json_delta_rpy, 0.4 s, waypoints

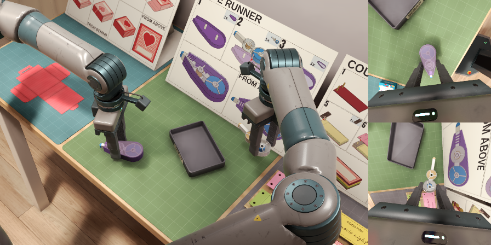R 689 -290 87, 0 0 -100, 93 -37 0, 43. L 515 27 21, 1 -2 -100, -91 -41 -1, 43. Base. Camera -16 -537 999, 54 37 -76, 58 -81 2

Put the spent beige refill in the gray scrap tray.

{"right": {"position": {"x": 1.4, "y": -0.4, "z": -0.8}, "grip": 0.31}, "left": {"position": {"x": 0.2, "y": -0.6, "z": 10.2}, "rotation": {"roll": 0.6, "pitch": 0.4, "yaw": 0.0}, "grip": 0.26}, "base": {"forward": 0.1, "left": 0.0, "turn_left": 0.0}}
